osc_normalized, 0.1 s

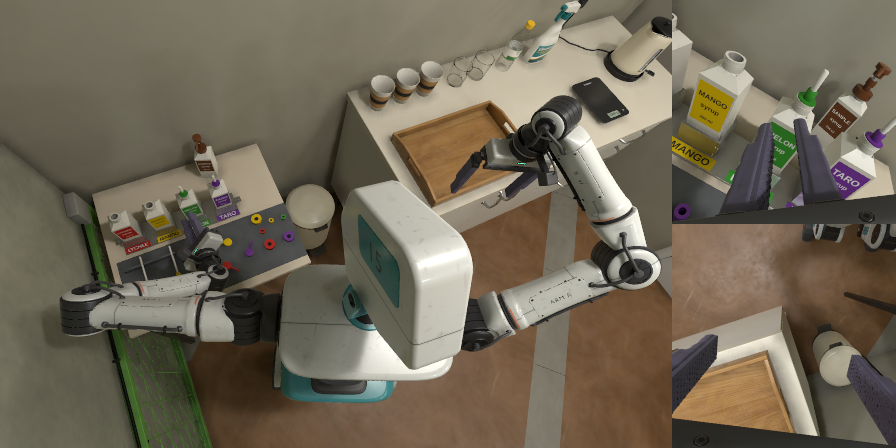R 360 -289 521, 0 0 -100, 0 100 0, 128. L 377 485 170, 79 50 -35, 60 -56 56, 21. Base. Camera -59 140 1231, 39 -10 -91, 2 -99 12

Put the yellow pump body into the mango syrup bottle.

[0.000, 0.000, 0.000, 0.000, 0.000, 0.000, -1.00, -0.075, -0.002, -0.032, -0.206, -0.054, 0.084, 0.68, 0.000, 0.000, 0.000]
